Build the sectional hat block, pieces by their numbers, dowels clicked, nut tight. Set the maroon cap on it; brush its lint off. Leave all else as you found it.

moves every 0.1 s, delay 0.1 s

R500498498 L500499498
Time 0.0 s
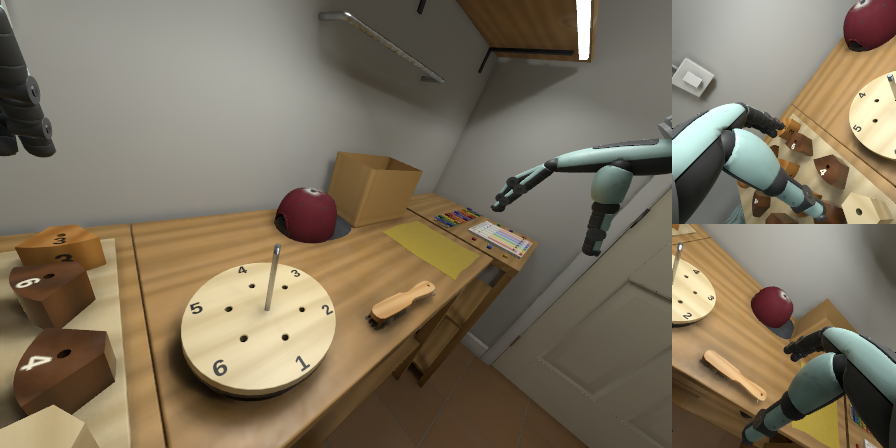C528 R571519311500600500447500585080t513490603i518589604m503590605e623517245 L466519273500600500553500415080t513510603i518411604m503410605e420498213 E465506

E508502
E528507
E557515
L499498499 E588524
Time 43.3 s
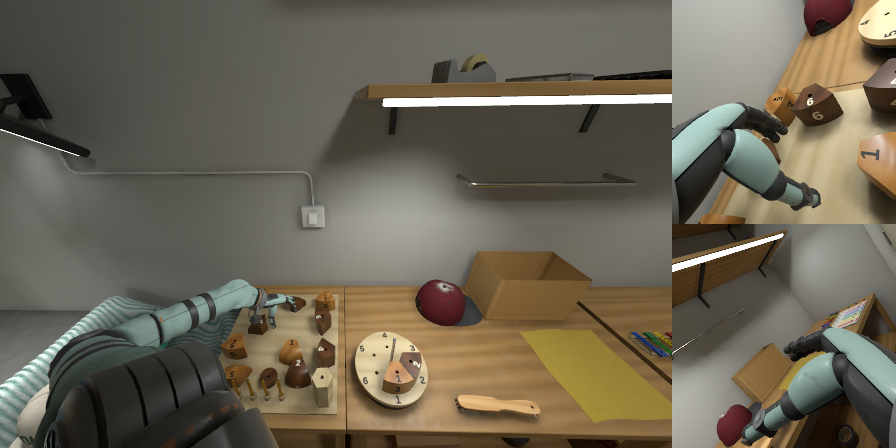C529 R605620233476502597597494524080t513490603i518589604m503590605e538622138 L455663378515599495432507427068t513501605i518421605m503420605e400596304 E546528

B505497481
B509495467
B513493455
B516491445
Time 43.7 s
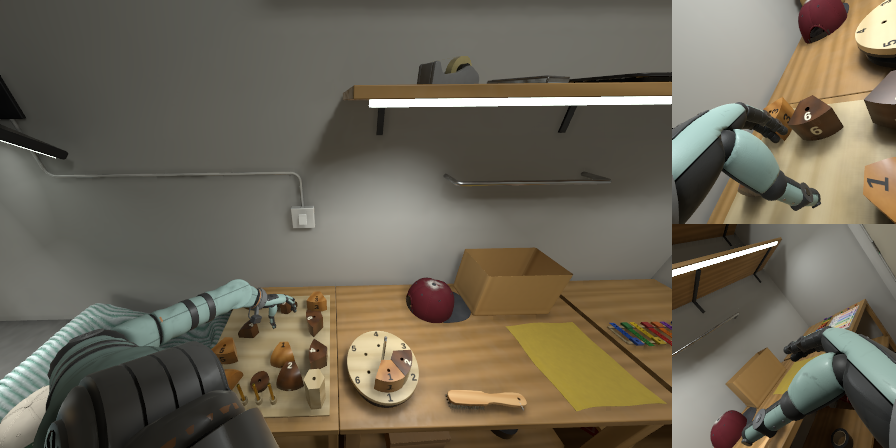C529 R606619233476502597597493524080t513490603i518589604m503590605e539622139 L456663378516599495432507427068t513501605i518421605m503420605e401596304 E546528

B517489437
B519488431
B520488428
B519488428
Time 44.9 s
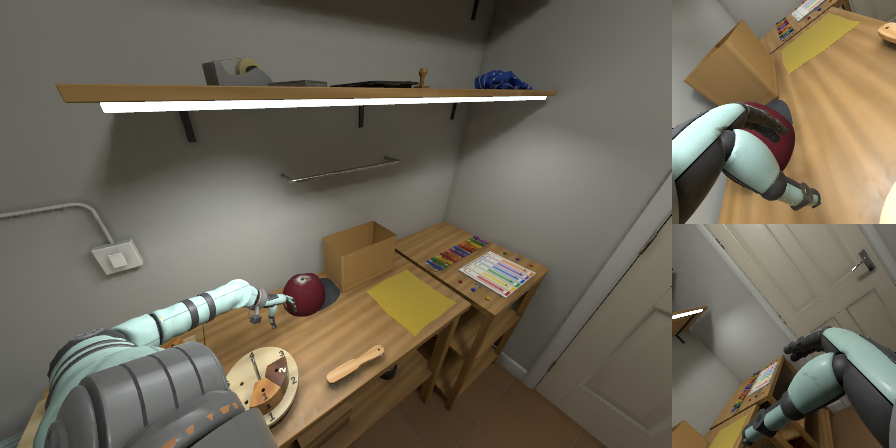C529 R605620233476502597597494525080t513490603i518589604m503590605e537622138 L455663377515599495432506427068t513501605i518421605m503420605e399596304 E546528

hold
hold
hold
hold
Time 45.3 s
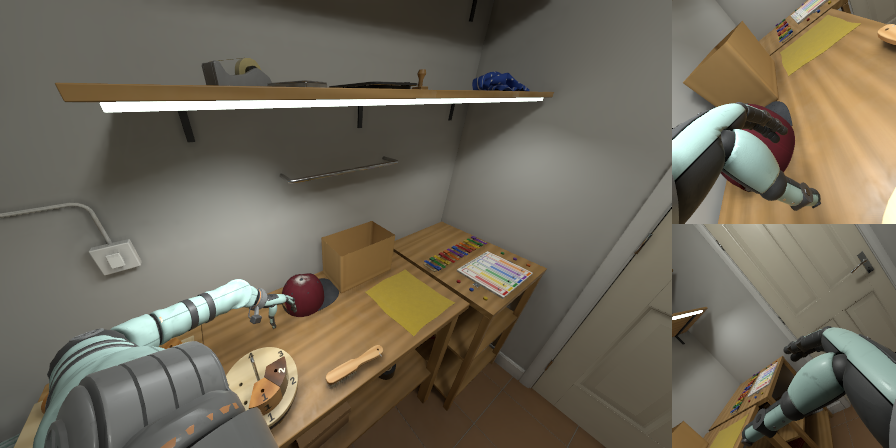C529 R605619233476502597597494524080t513490603i518589604m503590605e538622138 L455663377515599495432507427068t513501605i518421605m503420605e400596304 E546528

L487498498501494501500
L470499496502487501500
L453499491502480501500
L441499486502474502500e482490463
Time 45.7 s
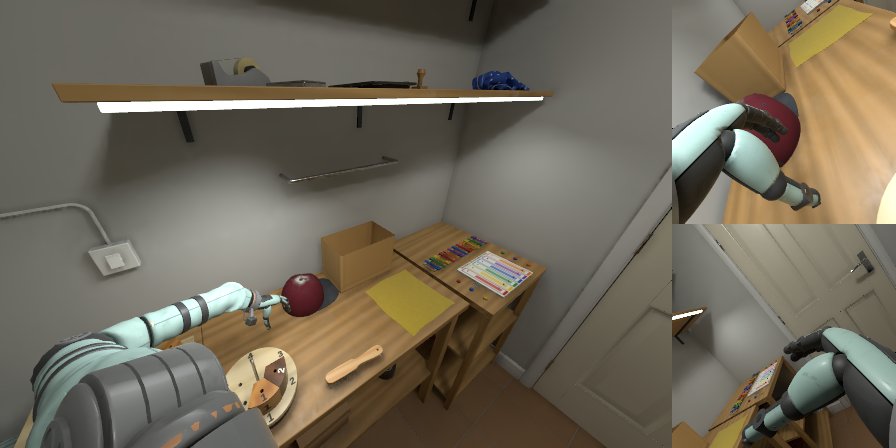C529 R605620233476502597597494525080t513490603i518589604m503590605e537622138 L448663377515599498440507421068t513501605i518421605m503420605e397594300 E546528

L437499483503472502500e486498455
L436499482503471503500e493508451
L435499483503471504500e500515453
L435499485502471504500e506519459
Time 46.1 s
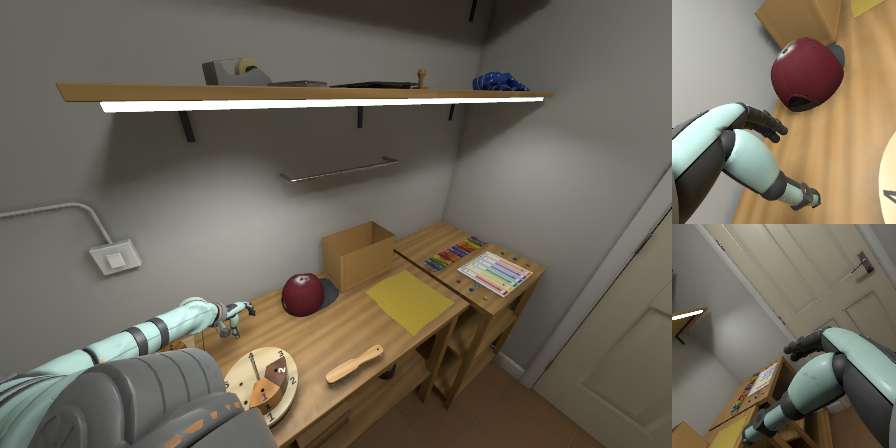C529 R605619233476502597597494524080t513490603i518589604m503590605e538622138 L421663371512599507477509403068t513501605i518421605m503420605e391592281 E546528

L435500486501470504500
L435501486501470504500
L435501486501471505500
L439501487500472505500
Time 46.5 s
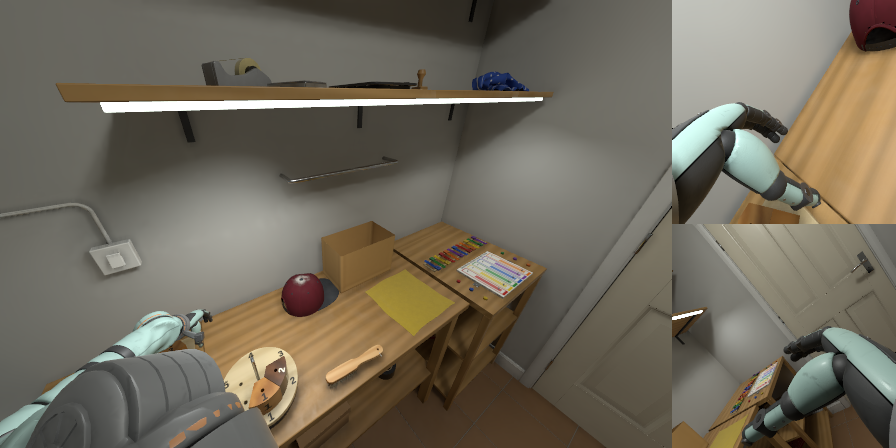C529 R605619233476502597597494524080t513490603i518589604m503590605e538622138 L391663364502599513521512403068t513501605i518421605m503420605e394600266 E546528

L453505490500478503500
L469509493500485503500
L486506497500492502500
hold
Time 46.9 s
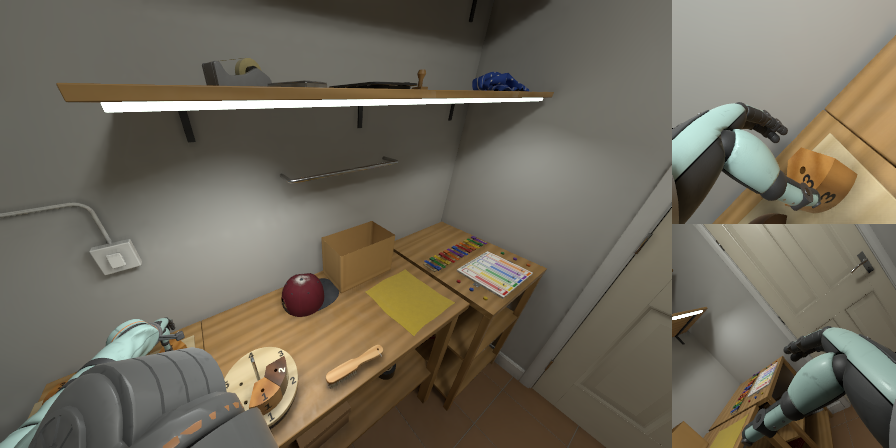C529 R605619233476502597597494524080t513490603i518589604m503590605e538622138 L369665360494599512551514415068t513501605i518421605m503420605e398606265 E546528

hold
L501499501
hold
hold
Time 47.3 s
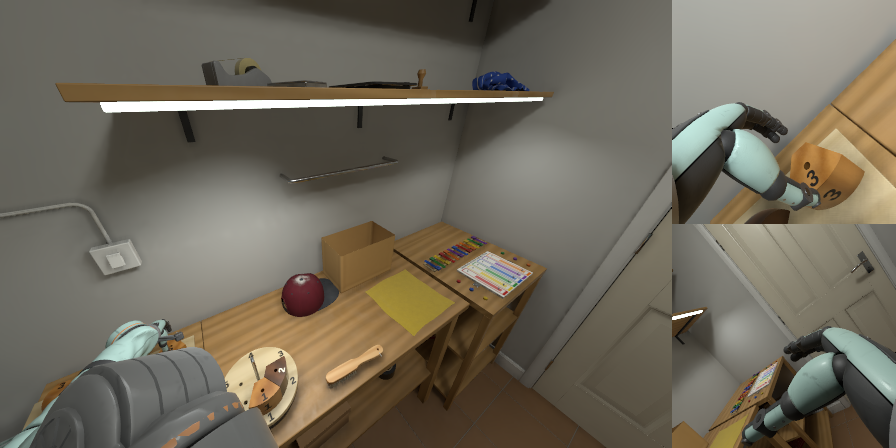C529 R605619233476502597597494525080t513490603i518589604m503590605e538622138 L368665360493599512552514416068t513501605i518421605m503420605e399607265 E546528

L502499500
hold
L501505500
L502518501
L502524501
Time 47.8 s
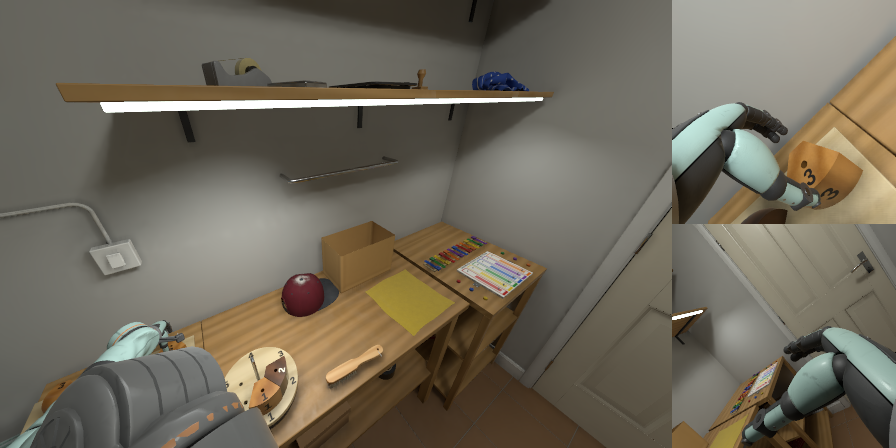C529 R605619233476502597597494524080t513490603i518589604m503590605e538622138 L368668360493599512552514416068t513501605i518421605m503420605e399607265 E546528

L501521501
L501514500
hold
hold
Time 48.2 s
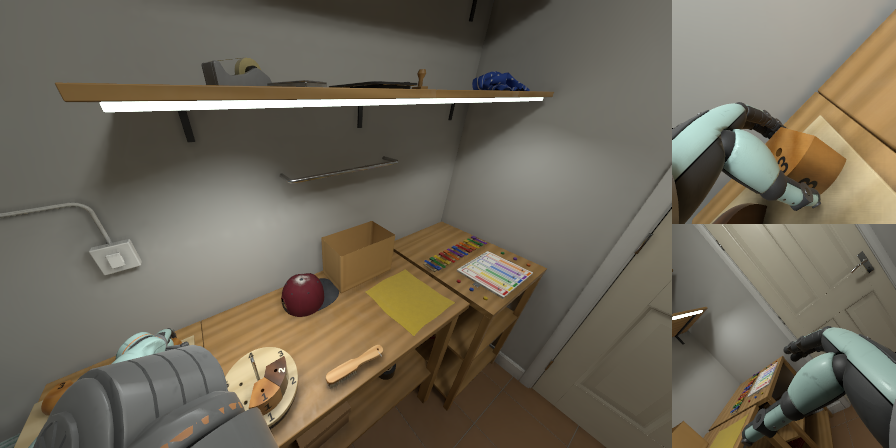C529 R605619233476502597597494525080t513490603i518589604m503590605e538622138 L368677360493599512552514416068t513501605i518421605m503420605e402611268 E546528

L501498500
Lt500495500i500505500m500505500
hold
Li500505500m500505500
Lt500496500i500505500m500505500
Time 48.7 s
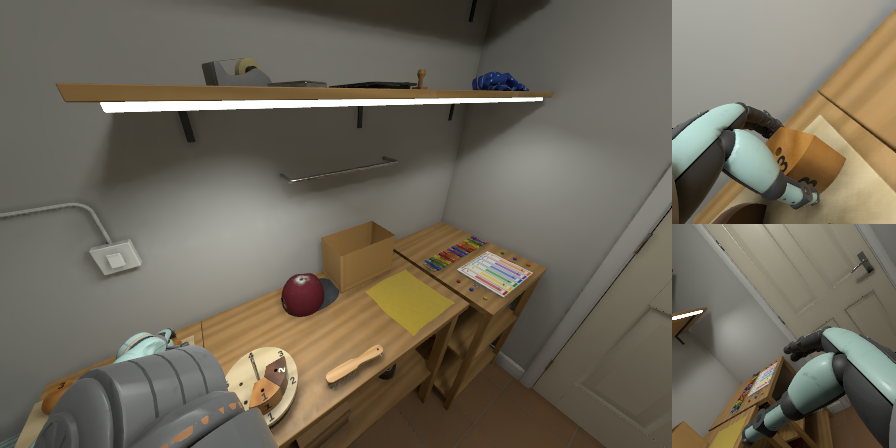C529 R605619233476502597597494524080t513490603i518589604m503590605e538622138 L368677360493599512552514416061t513498605i518424605m503424605e402612268 E546528

Lt500495500i500506500m500505500
Lm500505500
Lt500499500i500501500m500505500
Lt500496500i500502500m500501500
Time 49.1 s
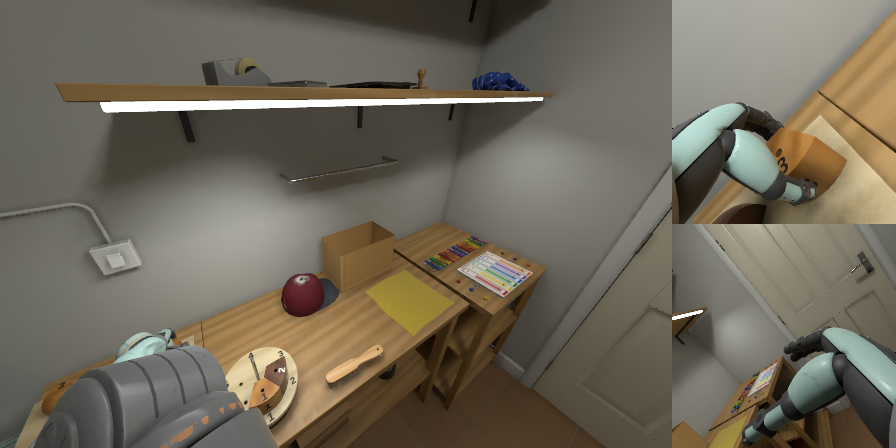C529 R605619233476502597597494524080t513490603i518589604m503590605e538622138 L368677360493599512552514416053t513495605i518429605m503429605e402612268 E546528

Lt500489500i499506500m500502500
Lt500482498i499510499m500504499
Li499511499m500505499
Lt501483498i500512499m500507499
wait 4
L501498501
hold
hold
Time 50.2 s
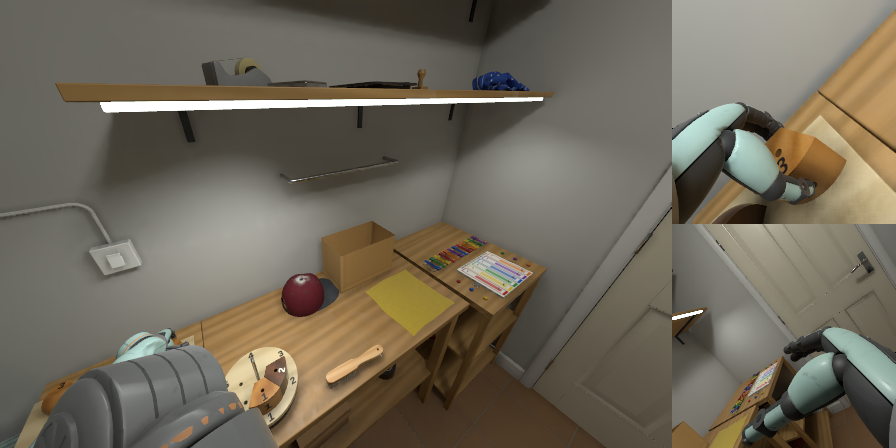C529 R605619233476502597597494524080t513490603i518589604m503590605e538622138 L368677360493599512552514416050t513493604i518430605m503429605e402612268 E546528

hold
L501485500
L503470500499500500500
L512458498498501499500
L524452497497504497500
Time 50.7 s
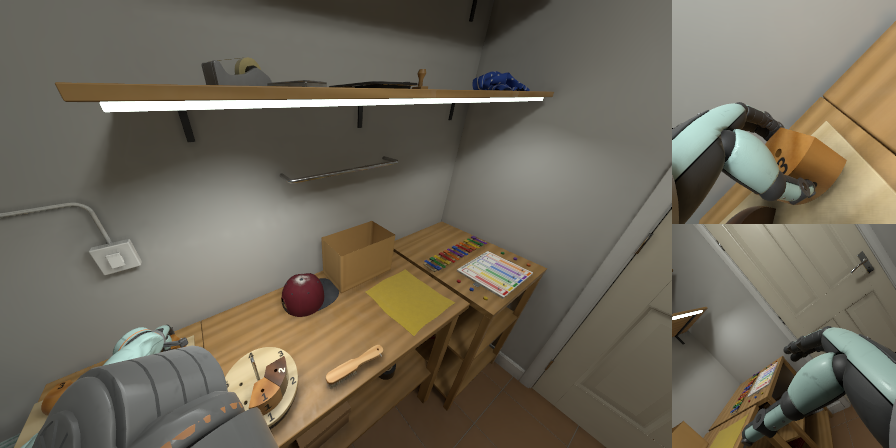C529 R605619233476502597597494524080t513490603i518589604m503590605e538622138 L369670360493599511552514416050t513493604i518430605m503429605e401609266 E546528

L542464495494514494500
L555480493493524491500
L554490492494532491500e492484494
L547493493497536492500e499497497
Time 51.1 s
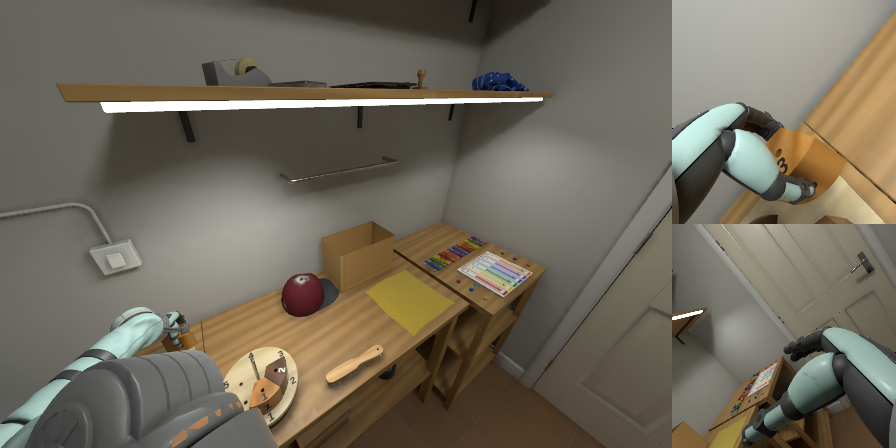C529 R605620233476502597597494524080t513490603i518589604m503590605e538622138 L385656357502600505535504406050t513493604i518430605m503429605e394598262 E546528

L540494495499538492500e501502501
L535494496501539492500e501504507
L532493497502539493500e500503512
L529493497503538494500e500504517
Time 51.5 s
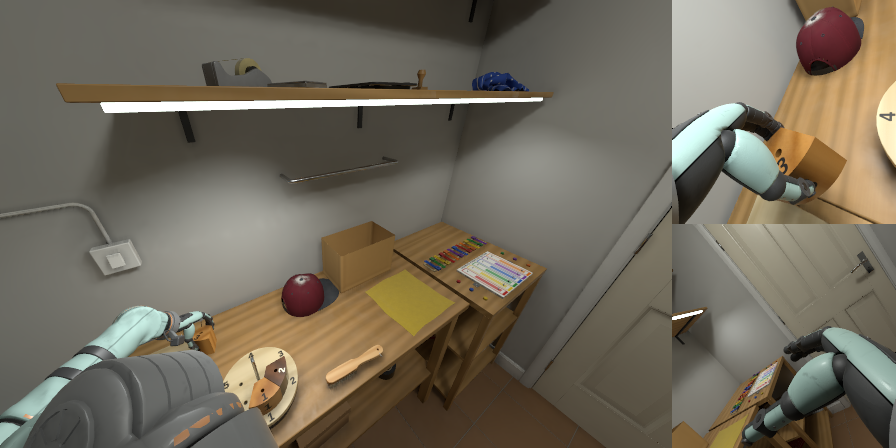C529 R605620233476502597597494524080t513490603i518589604m503590605e538622138 L404654354514599497479500402050t513493604i518430605m503429605e394598262 E546528

L527494497503538494500
L526494498504538494500
L524493498504538494500
L523493498504539494500
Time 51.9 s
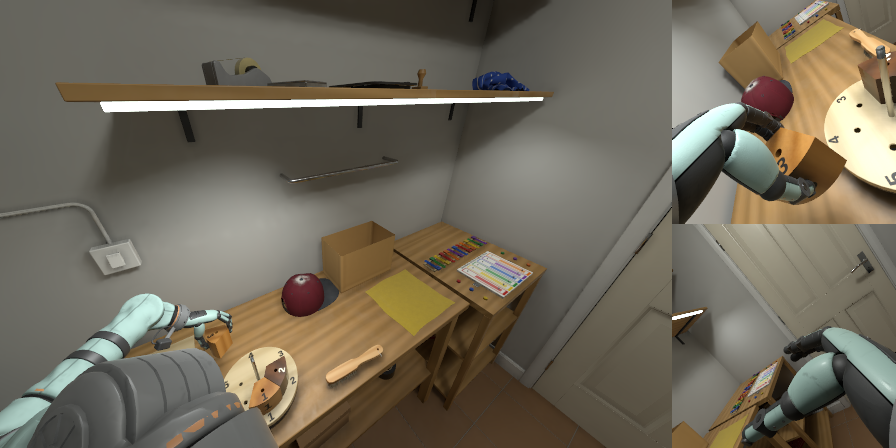C529 R605619233476502597597494524080t513490603i518589604m503590605e538622138 L416651352519598493429508430050t513493604i518430605m503429605e394599270 E546528

L522493498504539495500
L521494498504538496500
L521494498504538496500
L521493498504538496500
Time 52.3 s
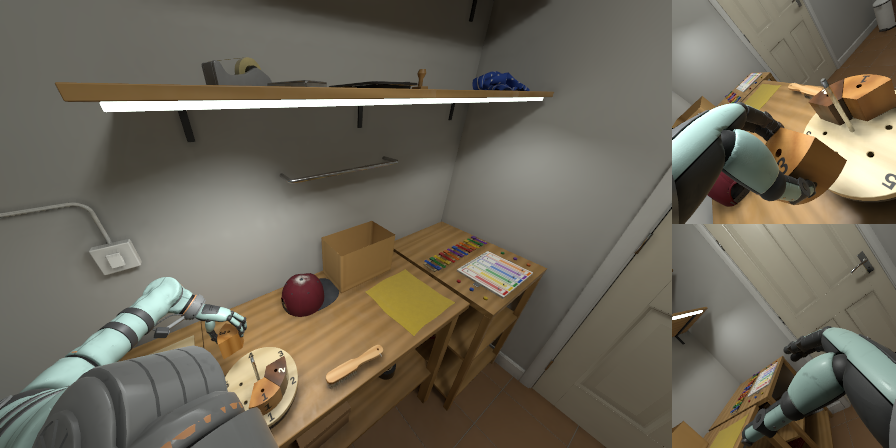C529 R605619233476502597597494525080t513490603i518589604m503590605e538622138 L425649351520597487403518482050t513493604i518430605m503429605e395598284 E546528

L520493498504538496500
L519493498503538497500
L519492499503538497500
L518492499504538497500
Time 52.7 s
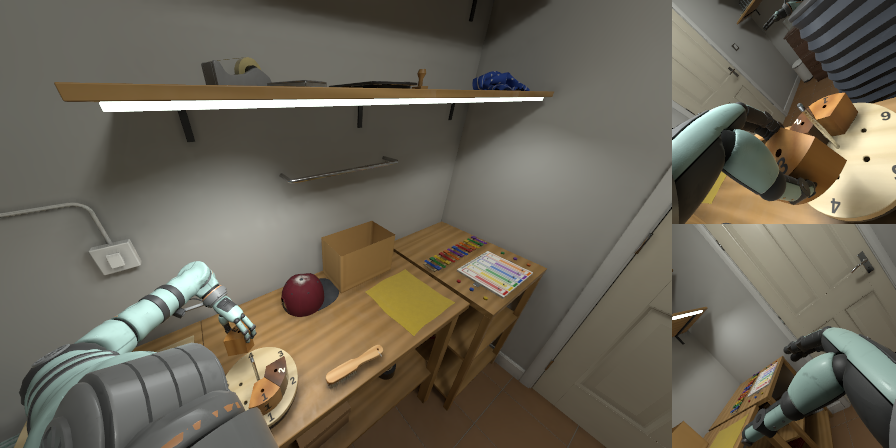C529 R605619233476502597597494524080t513490603i518589604m503590605e538622138 L433647349516597482411522540050t513493604i518430605m503429605e398595300 E546528

L518493498504538498500
L518493497504538498500e511479531
L517493497503538498500e512471533
L517494497503538499500e514478528
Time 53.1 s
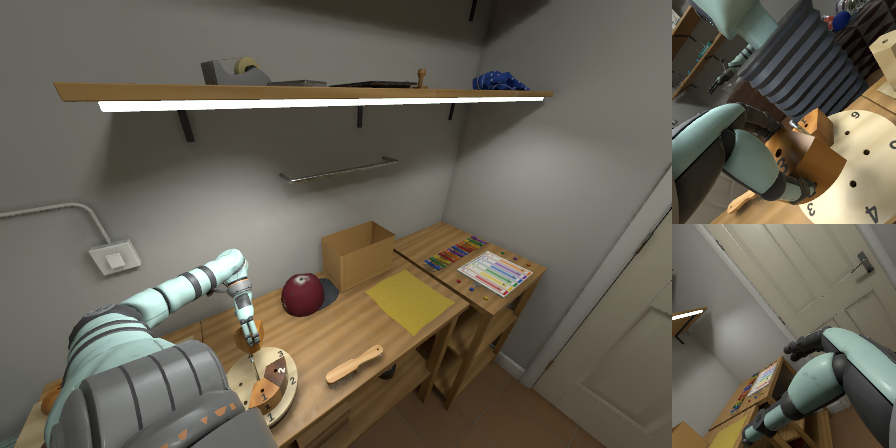C529 R605619233476502597597494524080t513490603i518589604m503590605e538622138 L440645348509598480450522584050t513493604i518430605m503429605e403588314 E546528

L517495498503537499500e516481526
L516496497503537499500e517480525
L515497497503537499500e517484521
L514500497503535500500e517489518
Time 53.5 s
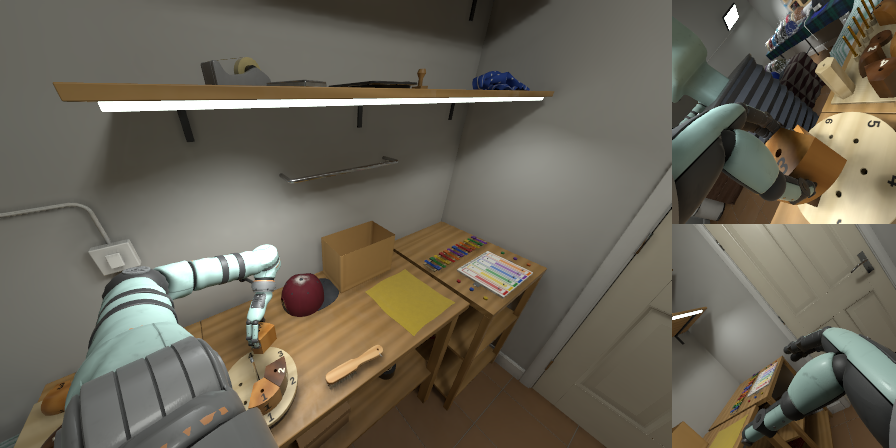C529 R605620233476502597597494524080t513490603i518589604m503590605e538622138 L447643347499598482506518598050t513493604i518430605m503429605e410579326 E546528

L510509497502525500500e513501511
L506516498501513500500
L503511499501505500500
hold
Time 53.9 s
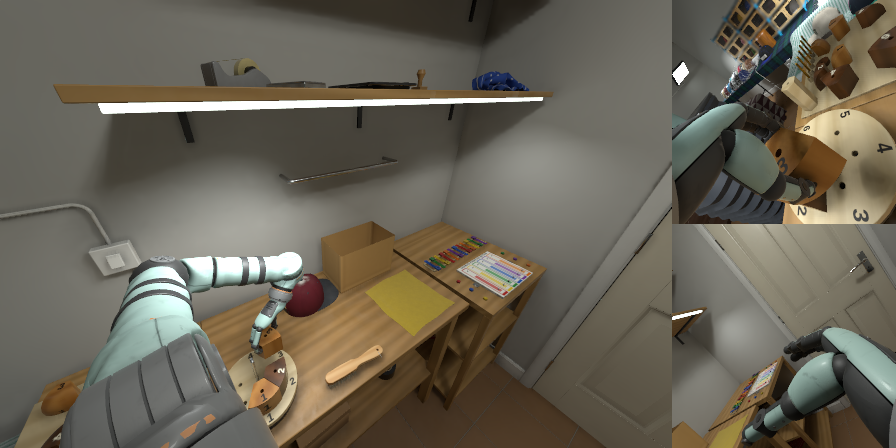C529 R605620233476502597597494524080t513490603i518589604m503590605e537622138 L451648347493599487543515589050t513493604i518430605m503429605e416579331 E546528

L500499499
L500498499500500500500
L501500499
L500508498501500499500
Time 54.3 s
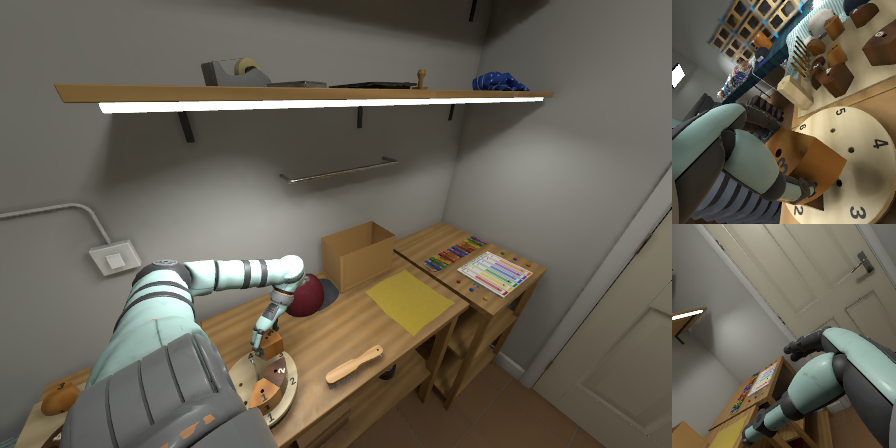C529 R605620233476502597597494525080t513490603i518589604m503590605e538622138 L451649347493599487544515588050t513493604i518430605m503429605e416581331 E546528

L499517497501499498500
L499524497
L499528497
L500523498
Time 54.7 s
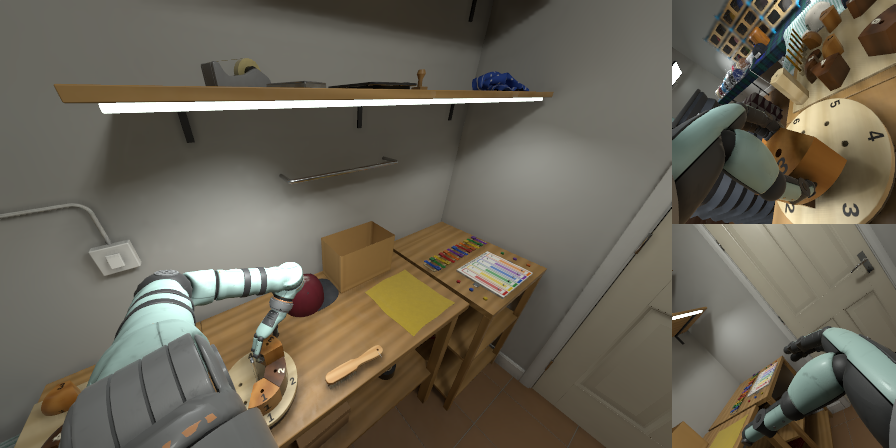C529 R605620233476502597597494525080t513490603i518589604m503590605e537622138 L450657346495599488544513589050t513493604i518430605m503429605e416587329 E546528

L501515499
L501507499
hold
hold
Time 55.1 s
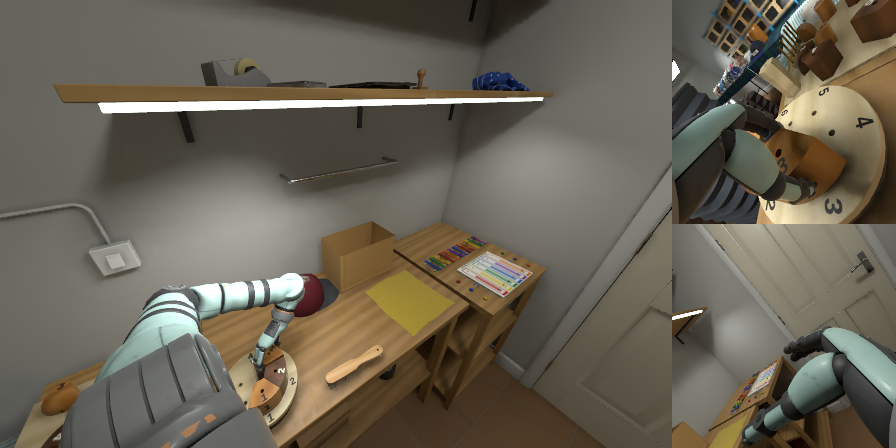C529 R605620233476502597597494525080t513490603i518589604m503590605e537622138 L450665346495599488544514589050t513493604i518430605m503429605e418594327 E546528

hold
hold
L501501499
L501503499501500501500t500487499i500509499m500505499
Lt500496500i500503500m500502500
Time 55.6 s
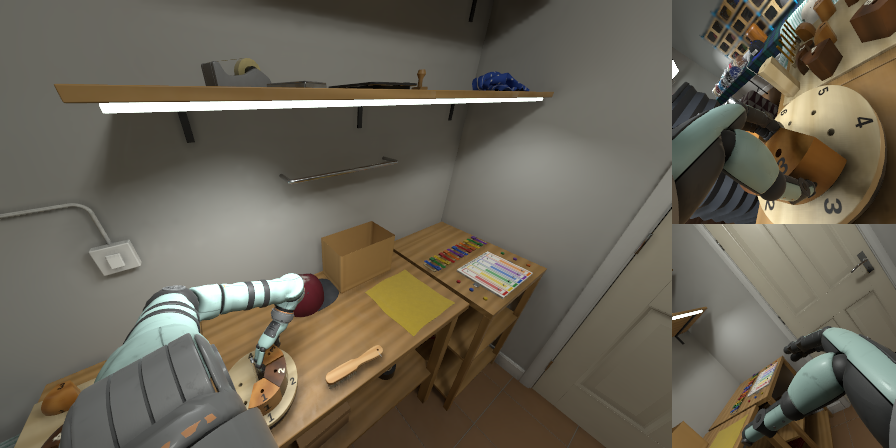C529 R605620233476502597597494525080t513490603i518589604m503590605e537622138 L450666345495599488544513589050t513493604i518430605m503429605e418594327 E546528

L500499500500500500500t500501500i500499500m500499500
Lt500501500i500498500m500498500
Lt500501500i500498500m500497500
Lt500502500i500497500m500497500
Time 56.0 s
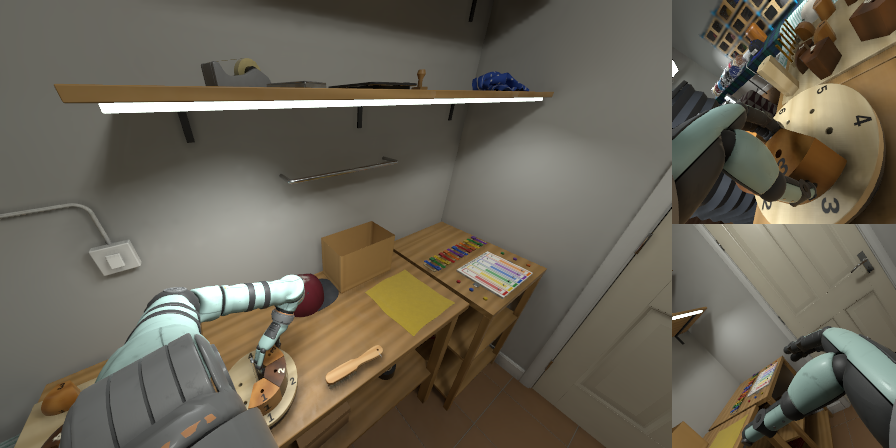C529 R605620233476502597597494524080t513490603i518589604m503590605e537622138 L450666346494599488544513589055t513495604i518428605m503428605e418595327 E546528

Lt500504500i500495500m500495500
Lt500503500
Lm500496500
hold
hold
Lm501498500
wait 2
Lm501499499
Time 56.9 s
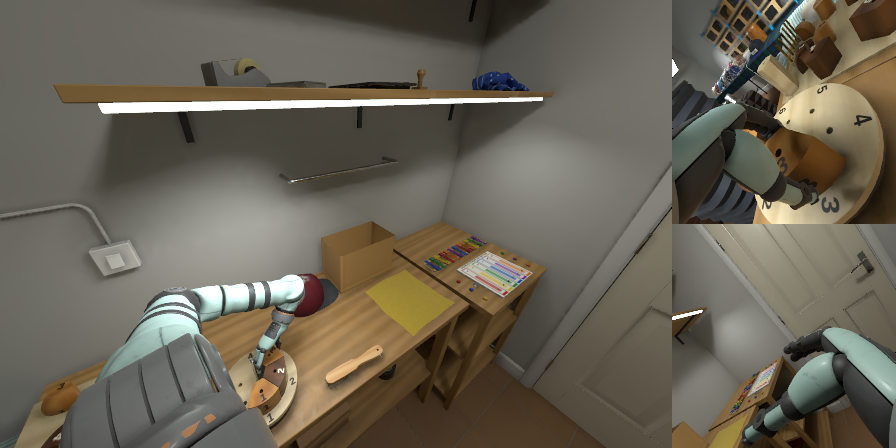C529 R605620233476502597597494524080t513490603i518589604m503590605e537622138 L450666346494599488544513589063t513499604i518423605m503422606e418595327 E546528

L500496500m501500499
L500486499
L500475499
L500466499
L500459499t500502500i500498500m500497500e491468506
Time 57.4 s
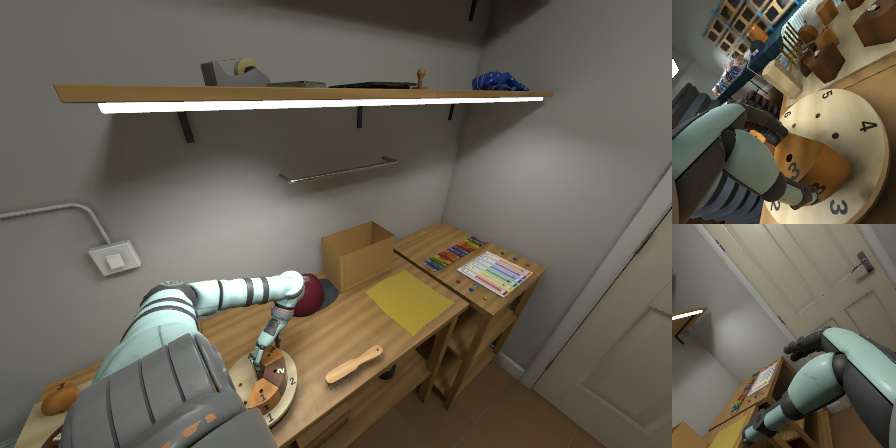C529 R605620233476502597597494525080t513490603i518589604m503590605e537622138 L450661345494599489544513589063t513499604i518423605m504423605e417590328 E546528

L502456496500497500500e491465504
L505458492500492500500
L510470482500481501500
L516485474500470502500m500500501
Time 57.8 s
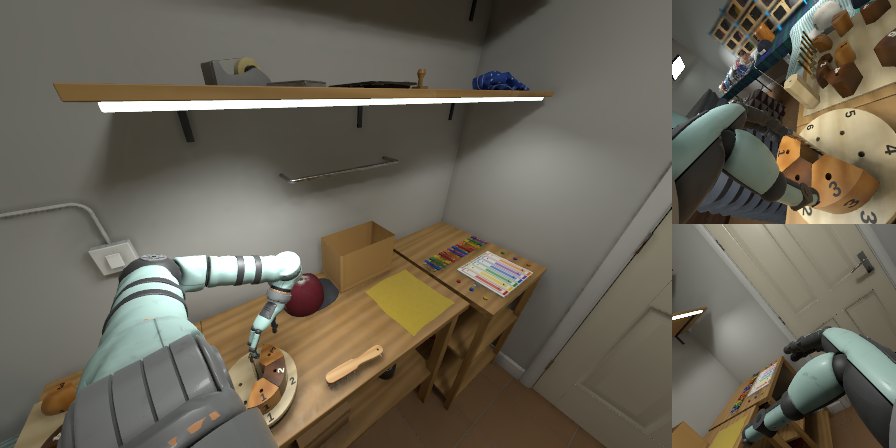C529 R605620233476502597597494525080t513490603i518589604m503590605e538622138 L451643344495599489539512591067t513500604i518422605m504420605e413574330 E546528

L517493477500465502500
L515495485500463501500m500501500e486496486
L514496498500463501500
L514496509500464502500
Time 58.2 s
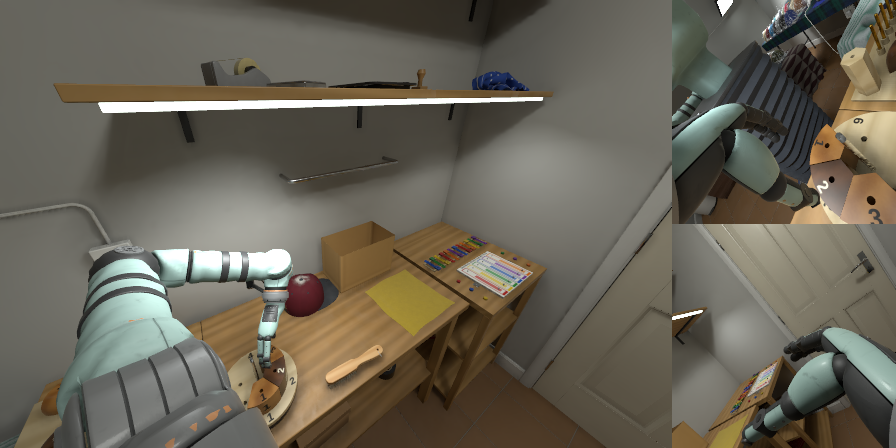C529 R605620233476502597597494525080t513490603i518589604m503590605e537622138 L458639335497599489490511599067t513501604i518421605m504420605e407569325 E546528

L514497520500465502500
L514497527500467501500
L512497525500474501500
L509497519500482501500
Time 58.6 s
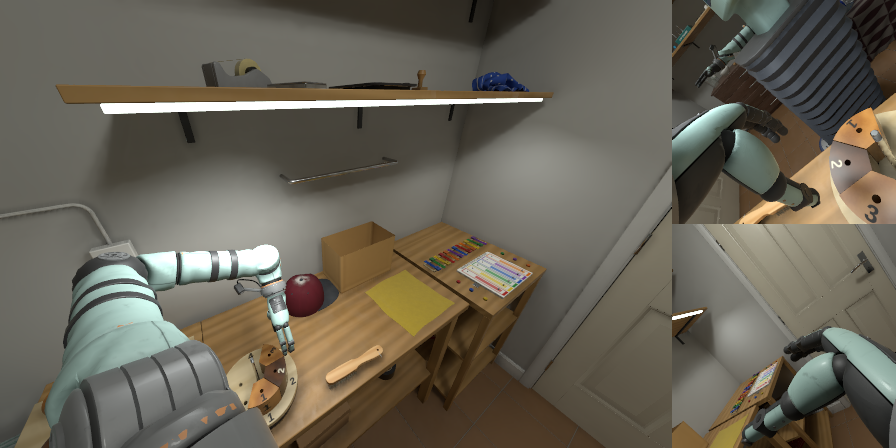C529 R605620233476502597597494525080t513490603i518589604m503590605e538623138 L464638343501599488440510580067t513501604i518421605m504421605e405570323 E546528

L505498510500491500500
L502498502500497500500
hold
hold
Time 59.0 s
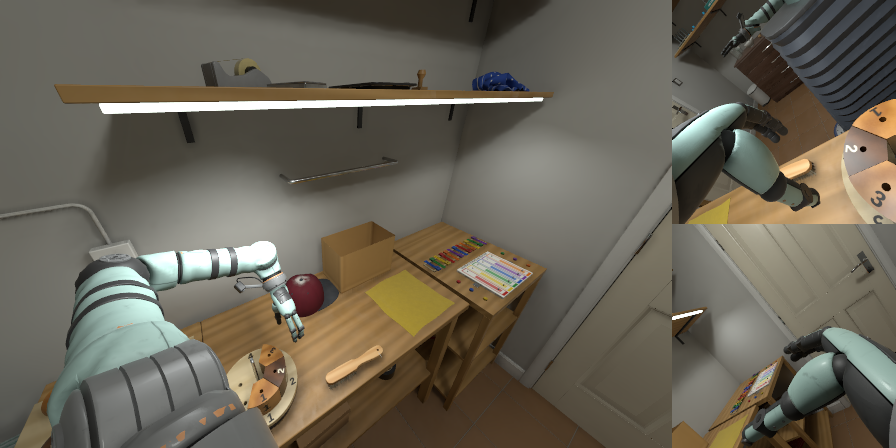C529 R605620233476502597597494525080t513490603i518589604m503590605e537623138 L466638348502599488427510568067t513501604i518421605m504421605e405571323 E546528

hold
L501499500
B497501505
B488503519
B478506536
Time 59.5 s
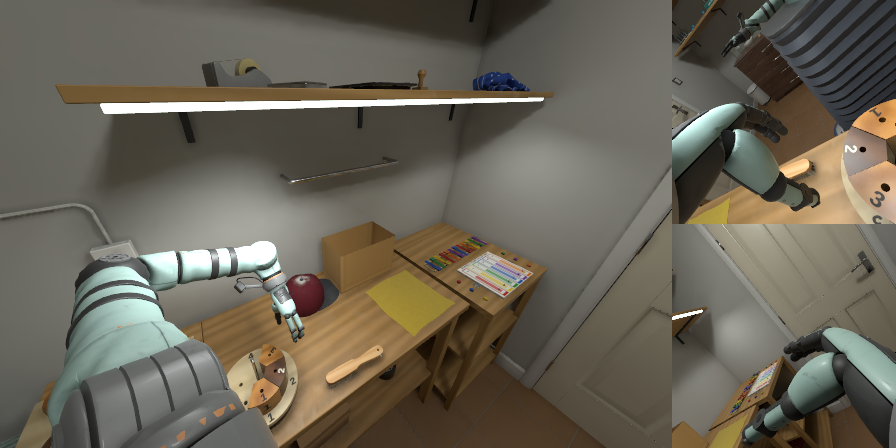C529 R605620232476502597597494525080t513490603i518589604m503590605e537623138 L466638348502599488427510568067t513501604i518421605m504421605e404571322 E546528

B471508548
B469508550
B473507543
B483505528
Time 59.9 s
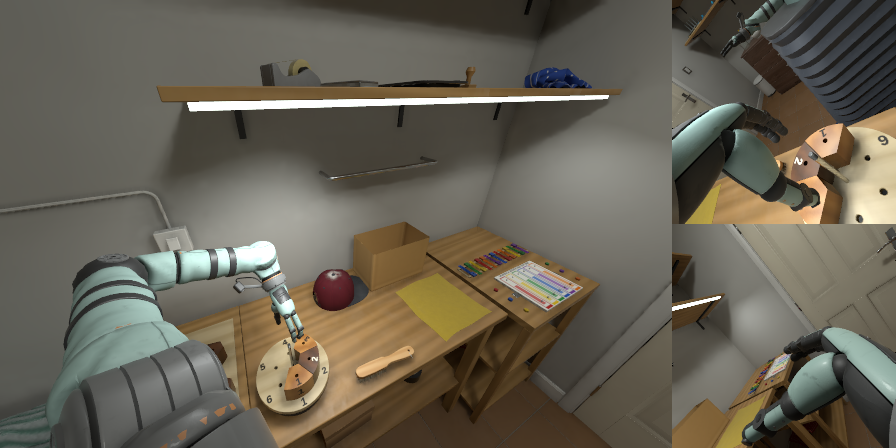C529 R605620232476502597597493525080t513490603i518589604m503590605e537622138 L466638348502599488427510568067t513501604i518421605m504421605e405570322 E546528

B492503514
B491504516
B482508531
B474512546
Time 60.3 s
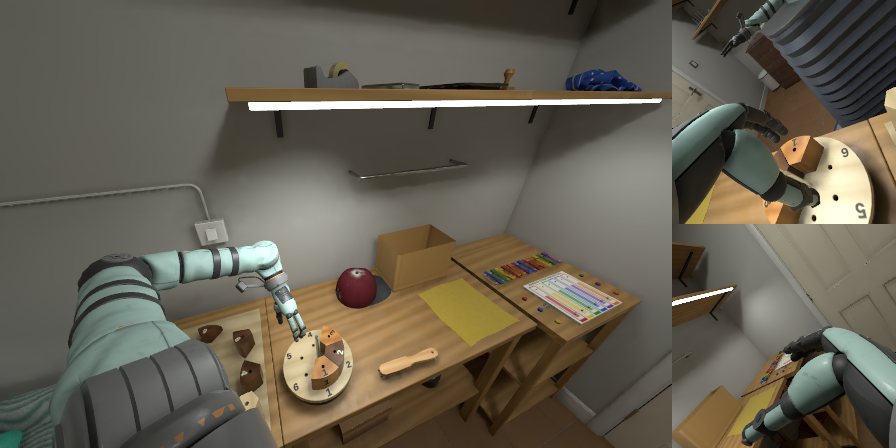C529 R606620233476502597597494524080t513490603i518589604m503590605e538623139 L467638348501599488427509568067t513501604i518421605m504421605e405571323 E546528

B470514551
B472513546
B480509532
B491504515
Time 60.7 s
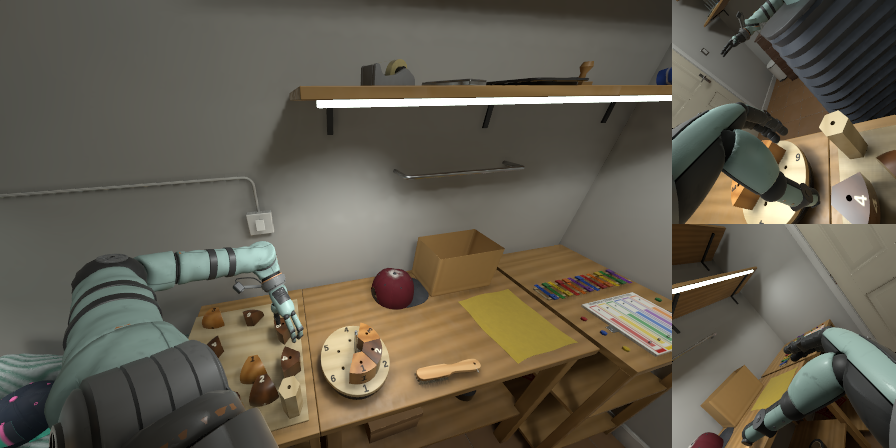C529 R605619232476502597597493524080t513490603i518589604m503590605e539622138 L467638348502599488427510568067t513501604i518421605m504421605e406570322 E546528

B494504513
B488510527
B480516543
B475519550
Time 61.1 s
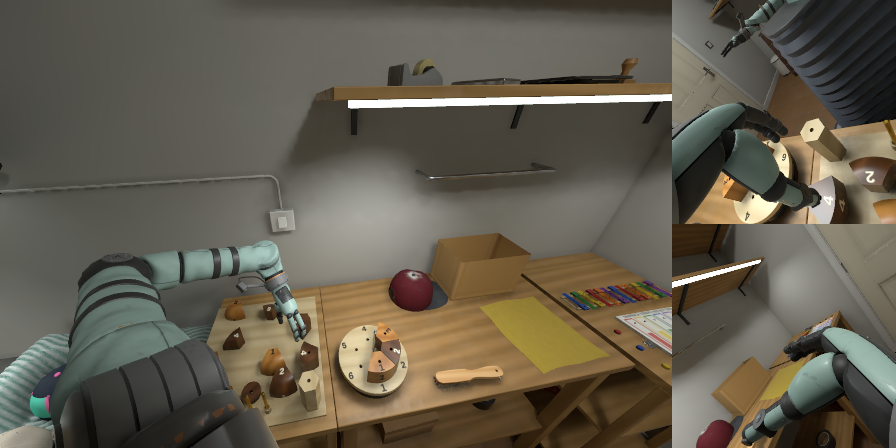C529 R605621233475502597597495525080t513490603i518589604m503590605e534623138 L465637348501599488427509568067t513501604i518421605m504421605e401571323 E546528

B475518548
B480514537
B489508520
hold
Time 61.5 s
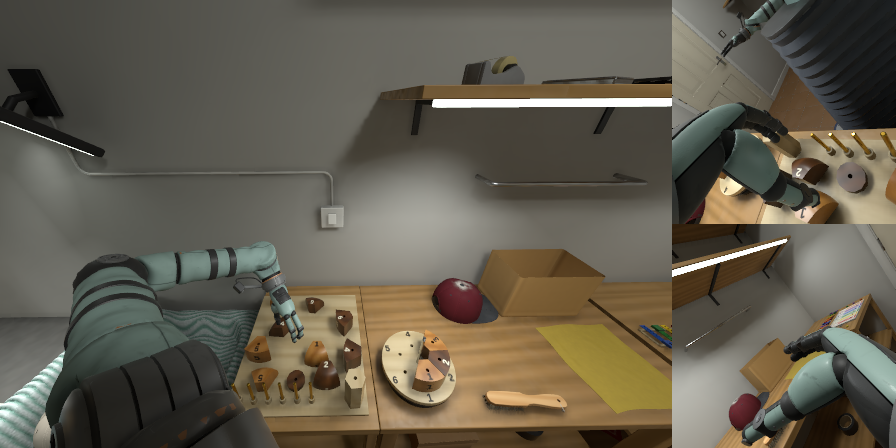C529 R607619232476502597597492524080t513490603i518589604m503590605e542622138 L468638348503599488428511568067t513501604i518421605m504421605e410571322 E546528

hold
hold
hold
hold
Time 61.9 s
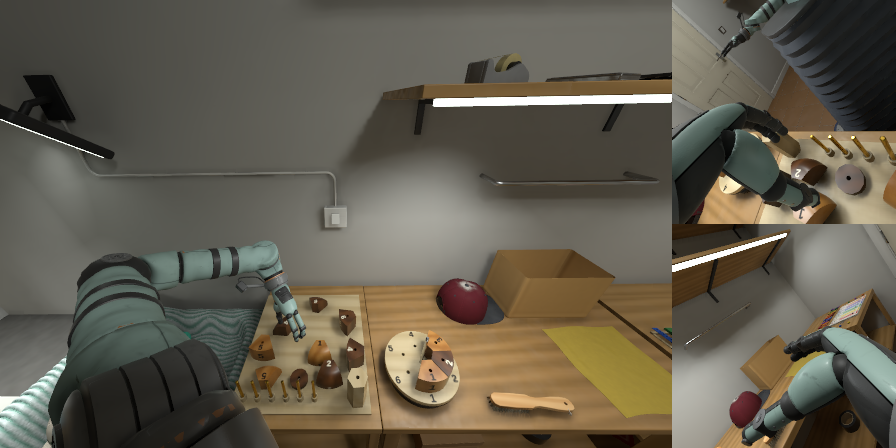C529 R605621233476502597597494525080t513490603i518589604m503590605e536623138 L466637348501599488427509568067t513501604i518421605m504421605e403571323 E546528

hold
hold
hold
hold
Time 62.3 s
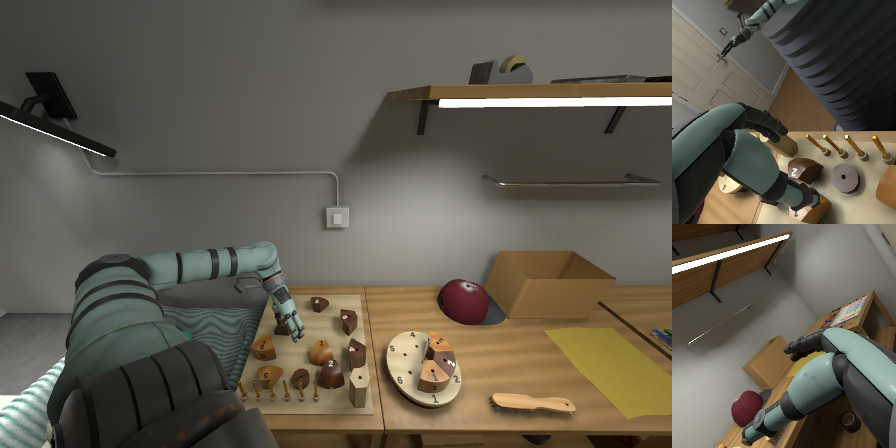C529 R606620233476502597597493524080t513490603i518589604m503590605e539623138 L467638348502599488427510568067t513501604i518421605m504421605e406571323 E546528

L516501502505496500500
L527503503509489498500
L532505503509478496500
L533507503507468495500
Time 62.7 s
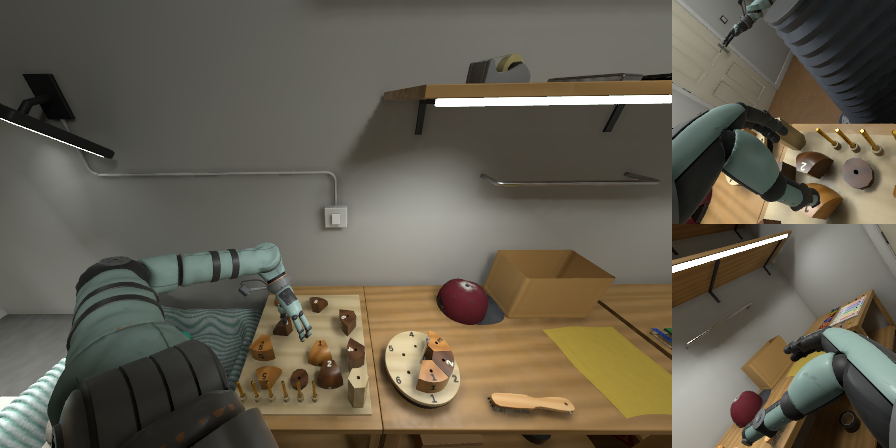C529 R605620233476502597597494525080t513490603i518589604m503590605e537623138 L472639349503600495422506563067t513501604i518421605m504421605e404573322 E546528

L530507504504463494500
L526507503502462493500
L521508503499463493500
L517508503498465493500
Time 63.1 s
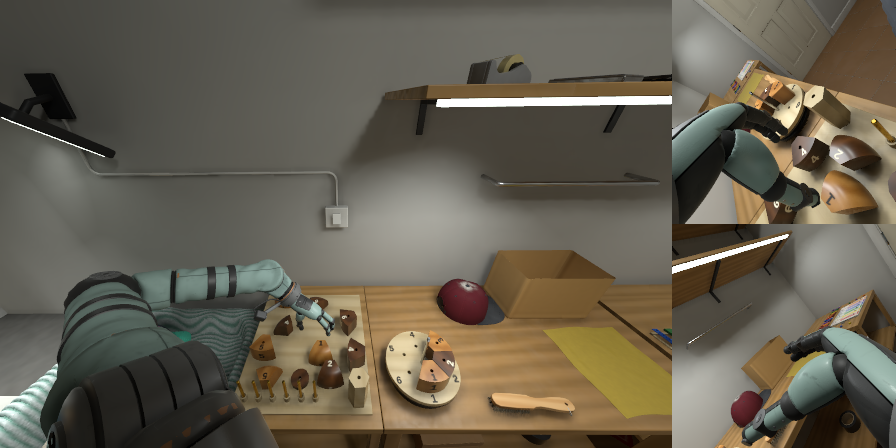C529 R605620233476502597597494524080t513490603i518589604m503590605e538623138 L486643351511599505402510516067t513501604i518421605m504421605e402577318 E546528

L516507501496467492500e497513492
L517506500495467491500e495557469
L515506501495464492500e504583452
L513507502494462493500e519586447
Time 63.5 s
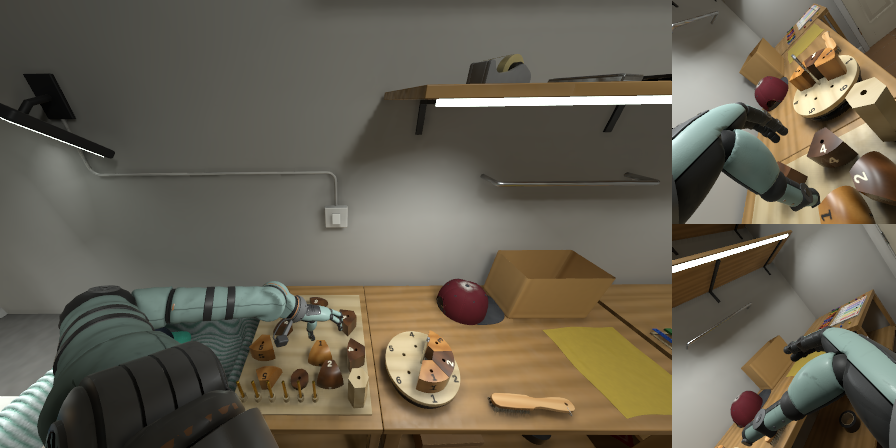C529 R605620233476502597597494525080t513490603i518589604m503590605e537623138 L493647352519598506409520464067t513501604i518421605m504421605e400586312 E546528

L513508502494461493500
L514509502494461493500
L514508502493462494500
L513509502493462494500
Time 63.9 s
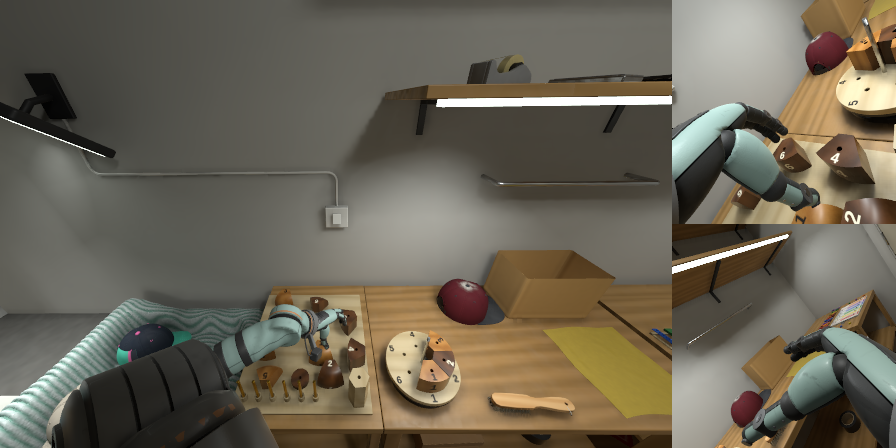C529 R605620233476502597597494524080t513490603i518589604m503590605e538622139 L499650353525596510447522418067t513501604i518421605m504421605e414620290 E546528

L512509501493461495500e566537463
L512509500493462495500e557523479
L512510500494462496500e546514494
L512509501495461496500e543509503
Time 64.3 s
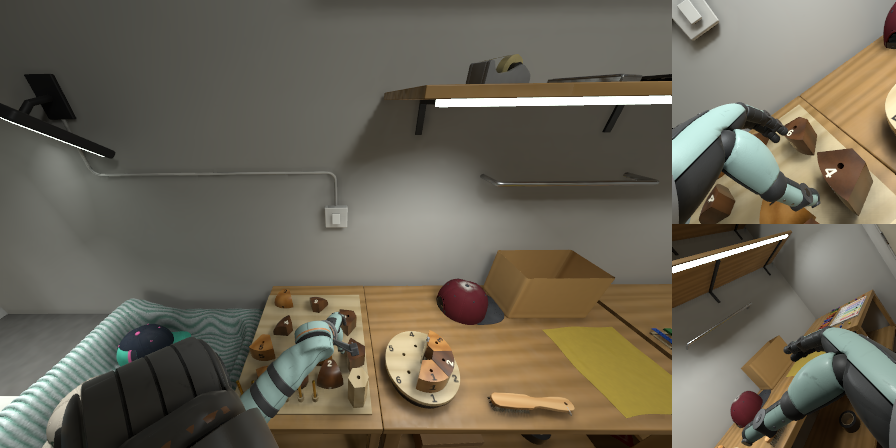C529 R605620233476502597597494524080t513490603i518589604m503590605e537623139 L504654354527595514503514401067t513501604i518421605m504421605e439636276 E546528

L511509501495461496500e543507507
L511509501495461497500e545504509
L511509502496461498500e550501508
L511508501497461498500e552497507
